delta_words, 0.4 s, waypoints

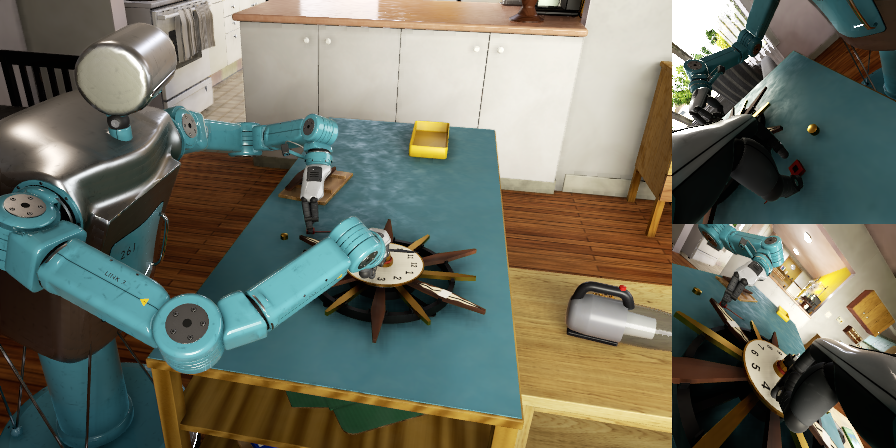R 82 598 936, 13 95 30, 36 -32 88, 0, tips 21 44 80, 19 39 121, 6 44 74. L -52 630 1198, 1 100 0, 4 0 100, 18, tips 15 -24 124, 15 -71 125, 7 -44 68. Base. Camera 655, 1 47 88, 100 -1 0

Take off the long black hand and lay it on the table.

R down 15 near 4 tipnear 1t501501501i502492495m500500500 L right 17 up 51 near 22 tipaway 0 close 1t499499500i500501500m499500506 B500500500
